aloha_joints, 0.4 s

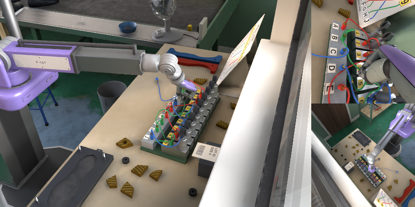R joints -10 92 250 18 -71 -47, 808 192 93, -8 -16 -98, 59 79 -17, 0, tips 15 47 122, 17 55 121, 6 36 76, -8 29 64, -17 31 57. Torso joints 590. Base. Camera 1186 -884 962, -34 72 -61, 92 40 -4
[-0.174, 1.600, 0.250, 0.314, -1.241, -0.813, 0.00, 0.015, 0.047, 0.122, 0.017, 0.055, 0.121, 0.006, 0.036, 0.076, -0.008, 0.029, 0.064, -0.017, 0.031, 0.057, 0.590, 0.000, 0.000, 0.000]

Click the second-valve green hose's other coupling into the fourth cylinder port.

[-0.159, 1.621, 0.254, 0.353, -1.259, -0.851, 0.00, 0.023, 0.089, 0.089, 0.026, 0.014, 0.094, 0.007, 0.035, 0.074, -0.008, 0.029, 0.064, -0.017, 0.031, 0.057, 0.590, 0.000, 0.000, 0.000]
